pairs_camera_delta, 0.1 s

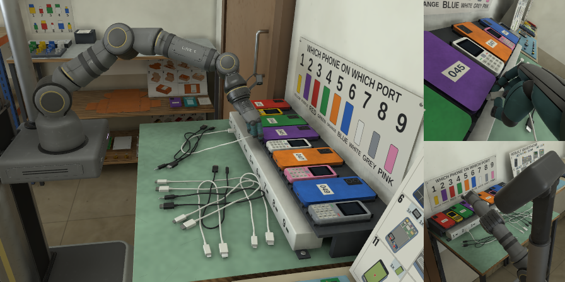R 128 -8 954, 28 83 48, 18 45 -87, 0, tips 5 33 87, 16 46 91, 6 38 53. Base. Camera 502, 1 -89 -46

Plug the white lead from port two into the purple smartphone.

position x=-5 y=-2 z=+3 rotation rx=-0.1 ry=-0.3 rz=-0.2 grip=+1 thumb thumb_x=+11 thumb_y=+13 thumb_z=-5 index index_x=+4 index_y=-19 index_z=-14 middle middle_x=+0 middle_y=+0 middle_z=+0 | base forward=+0 left=+0 turn_left=+0.0
